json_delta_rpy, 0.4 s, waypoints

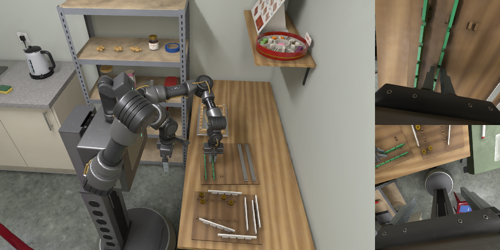R 289 -40 332, 0 0 -100, 0 -100 0, 110. L 486 249 31, 0 0 -100, 99 12 0, 15. Base. Camera 482 -855 1268, -10 75 -66, 99 12 -1

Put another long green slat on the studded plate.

{"left": {"position": {"x": -0.6, "y": -0.5, "z": 2.0}, "grip": 0.00}}
